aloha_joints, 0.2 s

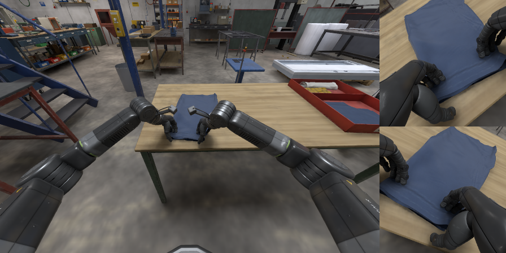R joints 77 27 -65 92 51 -78 66, 592 -50 826, -12 27 -95, 99 -3 -13, 57, tips 15 11 124, 21 83 125, 4 83 125, -12 84 122, -27 85 109. L joints 75 29 -59 86 59 -74 43, 607 79 826, -17 -24 -96, -97 20 12, 58, tips 15 -10 124, 21 -83 125, 4 -83 126, -13 -84 121, -28 -86 109. Torso joints 185. Base. Camera 165 0 1274, 75 -1 -67, -1 -100 0
[1.312, 0.503, -1.025, 1.504, 1.036, -1.292, 0.744, 0.60, 0.015, -0.010, 0.124, 0.021, -0.083, 0.125, 0.004, -0.083, 0.126, -0.013, -0.084, 0.121, -0.028, -0.086, 0.109, 1.351, 0.472, -1.131, 1.612, 0.893, -1.361, 1.149, 0.59, 0.015, 0.011, 0.124, 0.021, 0.083, 0.125, 0.004, 0.083, 0.125, -0.012, 0.084, 0.122, -0.027, 0.085, 0.109, 0.185, 0.000, 0.000, 0.000]

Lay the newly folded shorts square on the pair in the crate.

[1.288, 0.524, -1.028, 1.610, 1.003, -1.336, 0.857, 0.60, 0.015, -0.010, 0.124, 0.021, -0.083, 0.125, 0.004, -0.083, 0.126, -0.013, -0.082, 0.121, -0.028, -0.086, 0.109, 1.328, 0.522, -1.123, 1.695, 0.915, -1.372, 1.142, 0.59, 0.015, 0.011, 0.124, 0.021, 0.083, 0.125, 0.004, 0.083, 0.125, -0.012, 0.082, 0.122, -0.027, 0.085, 0.109, 0.184, 0.000, 0.000, 0.000]
